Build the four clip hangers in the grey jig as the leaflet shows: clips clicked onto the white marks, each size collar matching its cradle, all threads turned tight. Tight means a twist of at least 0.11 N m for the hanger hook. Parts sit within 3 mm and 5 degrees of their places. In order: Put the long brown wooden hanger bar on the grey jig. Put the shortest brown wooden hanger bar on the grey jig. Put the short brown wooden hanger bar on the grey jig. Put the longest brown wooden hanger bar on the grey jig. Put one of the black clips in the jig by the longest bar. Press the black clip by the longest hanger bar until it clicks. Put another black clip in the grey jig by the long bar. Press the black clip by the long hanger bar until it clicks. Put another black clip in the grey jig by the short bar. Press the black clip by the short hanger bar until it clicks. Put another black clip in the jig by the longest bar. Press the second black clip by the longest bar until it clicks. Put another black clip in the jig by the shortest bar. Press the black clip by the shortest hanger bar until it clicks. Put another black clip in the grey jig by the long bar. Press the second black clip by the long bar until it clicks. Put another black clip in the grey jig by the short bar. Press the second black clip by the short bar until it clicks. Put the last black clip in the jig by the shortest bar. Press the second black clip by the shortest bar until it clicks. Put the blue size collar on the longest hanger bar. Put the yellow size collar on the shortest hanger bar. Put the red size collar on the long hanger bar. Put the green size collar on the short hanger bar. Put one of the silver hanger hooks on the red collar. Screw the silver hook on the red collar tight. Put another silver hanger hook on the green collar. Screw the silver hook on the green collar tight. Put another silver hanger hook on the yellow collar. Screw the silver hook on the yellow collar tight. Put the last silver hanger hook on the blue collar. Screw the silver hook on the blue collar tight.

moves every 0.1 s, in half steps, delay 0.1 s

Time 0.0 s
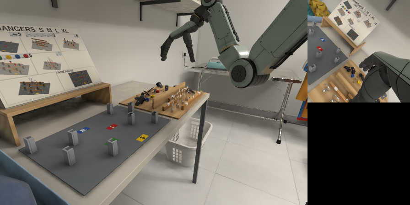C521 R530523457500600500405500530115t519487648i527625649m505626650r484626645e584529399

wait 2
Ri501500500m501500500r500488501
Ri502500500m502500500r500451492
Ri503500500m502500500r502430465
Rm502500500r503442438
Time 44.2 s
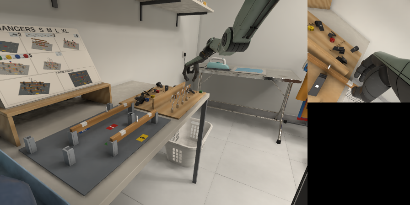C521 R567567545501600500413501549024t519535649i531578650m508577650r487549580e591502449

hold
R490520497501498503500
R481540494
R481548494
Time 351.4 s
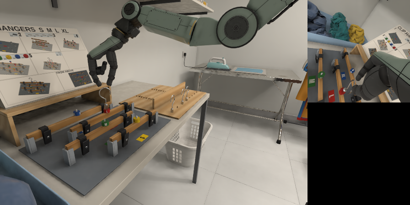C521 R456540408500600502405501468006t520538649i521574650m508552589r487548579e559493384

R501500498502436501500
R503498497506436506500
R505498497510436514500
R505498497513436519500
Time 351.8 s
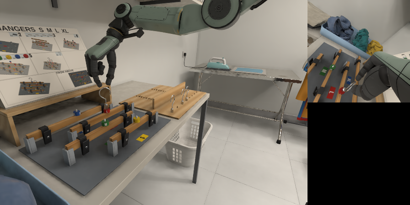C521 R455541408497600504432500426006t520538649i521574650m508552589r487548579e550481391

R509508499514438528500
R511520499514442536500
R506524500
R497518501497508491500
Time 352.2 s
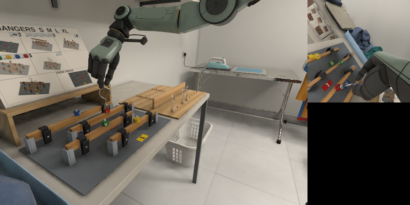C521 R456542408473596508473500404006t520538649i521574650m508552589r487548579e550480392

R494512500491536474500
R492504499492552479500
R494502500490558480500
R495498503483554476500
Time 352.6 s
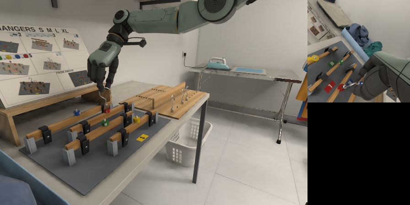C521 R455545408485599508454500411006t519538649i521574650m508552589r487548579e549479392

R496498505483550480500
R497500503492548491500
R501504498498548499500
R501500498501556503500t501500499
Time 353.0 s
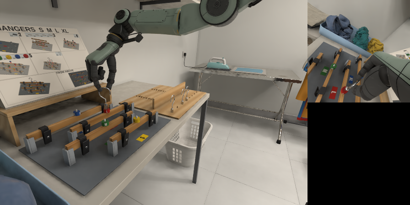C521 R455545408501600500423501436007t519538649i521574650m508552589r487548579e551482391

R503500499502564501500
R503502499502566501500t501501499i500500499
R500502500502566501500t501501500
R500502500502564501500
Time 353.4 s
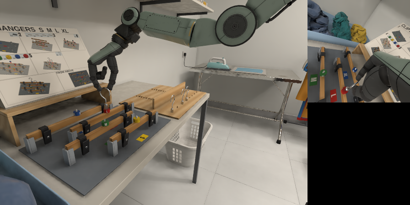C521 R456545408501600500403501478007t519537648i521574650m508552589r487548579e561495382

R500500500502564501500
R501500498502562501500t501501500
R501502498502562501500
R500502500502562501500i500500501
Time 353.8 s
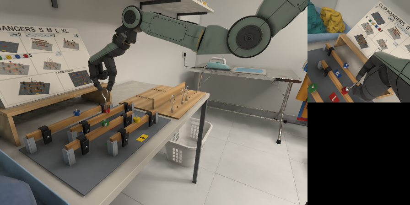C521 R456545408500600500403501526007t519538648i521574650m508552589r487548579e565501374

R500500500502562501500
R501500498503564499500
R501502498503566499500t501502500i499500500
R500502500503558499500
